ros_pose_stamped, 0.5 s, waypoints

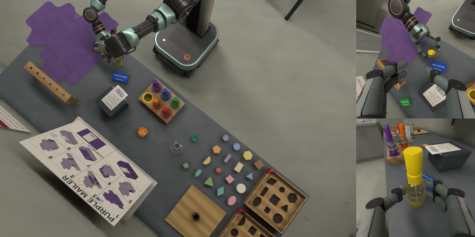R 624 -3 66, 31 82 -47, 94 -35 2, 30, tips 0 -24 145, 12 23 146, -12 24 146. L 662 29 269, 3 -52 -85, -47 74 -48, 34, tips 0 26 145, 12 -25 146, -12 -26 147. Base. Camera 838 569 1303, -13 -10 -99, -62 78 0
right_pose: {position: {x: 0.6243, y: -0.0034, z: 0.0664}, orientation: {x: -0.702, y: -0.493, z: -0.425, w: 0.288}}
right_gripper: {position: 0.0302}
right_thumb: {thumb_x: 0.0000, thumb_y: -0.0238, thumb_z: 0.1450}
right_index: {index_x: 0.0115, index_y: 0.0232, index_z: 0.1458}
right_middle: {middle_x: -0.0115, middle_y: 0.0237, middle_z: 0.1460}
left_pose: {position: {x: 0.6615, y: 0.0288, z: 0.2692}, orientation: {x: 0.236, y: -0.933, z: 0.268, w: 0.051}}
left_gripper: {position: 0.0343}
left_thumb: {thumb_x: 0.0000, thumb_y: 0.0260, thumb_z: 0.1454}
left_index: {index_x: 0.0115, index_y: -0.0251, index_z: 0.1464}
left_middle: {middle_x: -0.0115, middle_y: -0.0255, middle_z: 0.1469}
base: {forward: 0.0000, left: 0.0000, turn_left: 0.000}

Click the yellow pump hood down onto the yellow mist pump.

right_pose: {position: {x: 0.6218, y: -0.0014, z: 0.0653}, orientation: {x: -0.698, y: -0.494, z: -0.427, w: 0.294}}
right_gripper: {position: 0.0156}
right_thumb: {thumb_x: 0.0000, thumb_y: 0.0067, thumb_z: 0.1309}
right_index: {index_x: 0.0115, index_y: 0.0010, index_z: 0.1376}
right_middle: {middle_x: -0.0115, middle_y: -0.0013, middle_z: 0.1367}
left_pose: {position: {x: 0.6477, y: 0.0291, z: 0.2297}, orientation: {x: 0.639, y: -0.714, z: 0.214, w: 0.192}}
left_gripper: {position: 0.0341}
left_thumb: {thumb_x: 0.0000, thumb_y: 0.0256, thumb_z: 0.1454}
left_index: {index_x: 0.0115, index_y: -0.0257, index_z: 0.1464}
left_middle: {middle_x: -0.0115, middle_y: -0.0254, middle_z: 0.1470}
